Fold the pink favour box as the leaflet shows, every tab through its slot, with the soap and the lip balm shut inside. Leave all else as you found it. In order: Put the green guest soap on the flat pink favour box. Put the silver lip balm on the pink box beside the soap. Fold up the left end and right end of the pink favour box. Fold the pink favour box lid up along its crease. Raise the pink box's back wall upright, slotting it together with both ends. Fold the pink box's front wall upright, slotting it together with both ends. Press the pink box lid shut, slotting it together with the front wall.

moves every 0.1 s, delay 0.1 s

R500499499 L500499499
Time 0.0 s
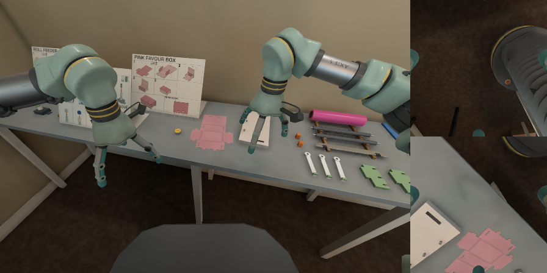C542 R545585345500600500400500499142t500418647i571541647m429541647e603540308 L448587320500600500600500501142t500582647i571459647m429459647e384539294 E499542

R501493484
R501483461
R502473438
R502468426
R503473435
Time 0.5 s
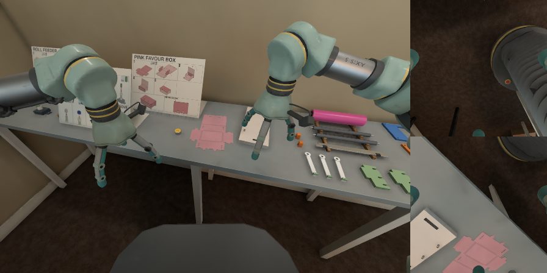C542 R545580334500600500400500499142t500418647i571541647m429541647e606538305 L448587320500600500600500501142t500582647i571459647m429459647e384539294 E499542

R502483458
R502492479
hold
hold
hold
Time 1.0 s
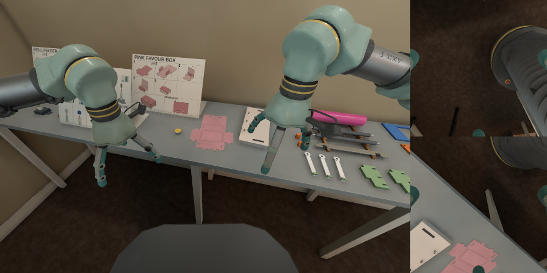C542 R546575321500600500400500499142t500418647i571541647m429541647e610535302 L448587320500600500600500501142t500582647i571459647m429459647e384539294 E499542

hold
hold
hold
R500498498
hold
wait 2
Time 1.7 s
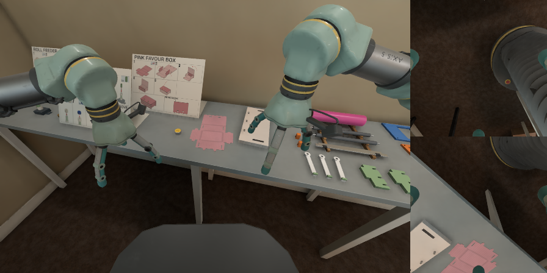C542 R546574320500600500400500499142t500418647i571541647m429541647e610535302 L448587320500600500600500501142t500582647i571459647m429459647e384539294 E499542

R500498499
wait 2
B501500500
B506501499
B515503498
B525505497
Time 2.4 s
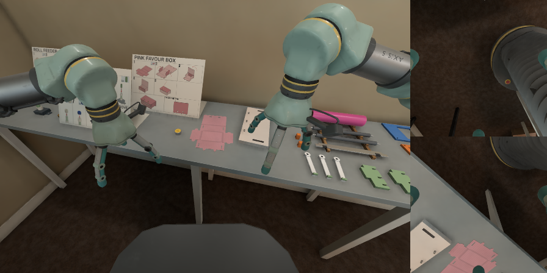C542 R546574321500600500400500499142t500418647i571541647m429541647e610535303 L448587321500600500600500501142t500582647i571459647m429459647e384539295 E499542

B534507496
B542509495
B548510495
B551510494
B552511494
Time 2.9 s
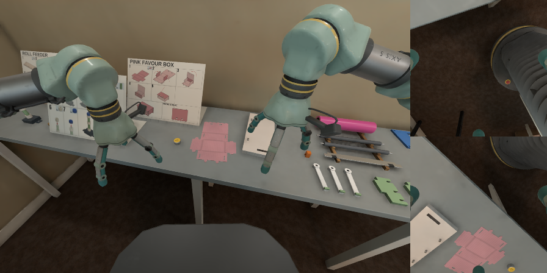C542 R546574321500600500400500499142t500418647i571541647m429541647e610535302 L448587321500600500600500501142t500582647i571459647m429459647e384539295 E499542

B552511494
B549510495
B544508495
B537507496
B529506496
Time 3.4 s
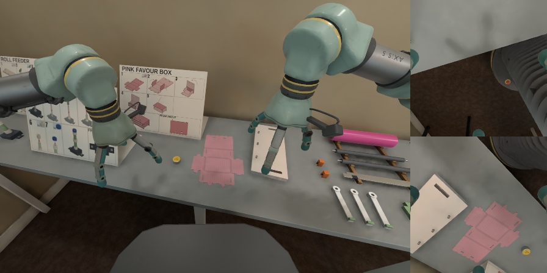C542 R546574320500600499400500499142t500418647i571541647m429541647e611535301 L448587320500600500600500501142t500582647i571459647m429459647e384539293 E499542

B520504498
hold
hold
hold
hold
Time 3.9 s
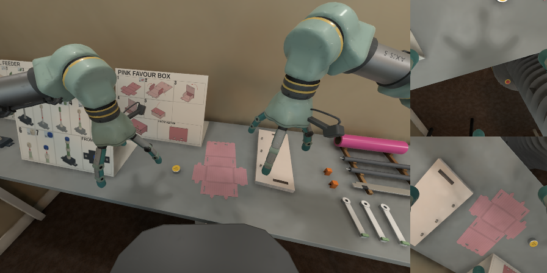C542 R546574320500600500400500499142t500418647i571541647m429541647e611535301 L448587319500600500600500501142t500582647i571459647m429459647e384539293 E499542

hold
hold
hold
hold
hold
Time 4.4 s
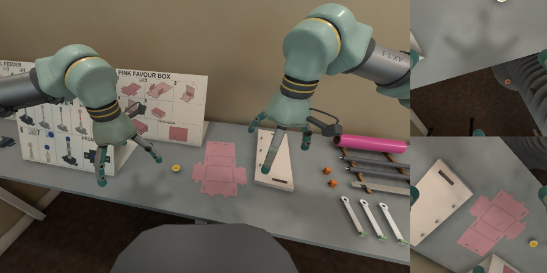C542 R546574320500600499400500499142t500418647i571541647m429541647e610535302 L448587320500600500600500501142t500582647i571459647m429459647e384539294 E499542

E506499
E527497
E558494
E588491
R500499499 L500499499 E605489
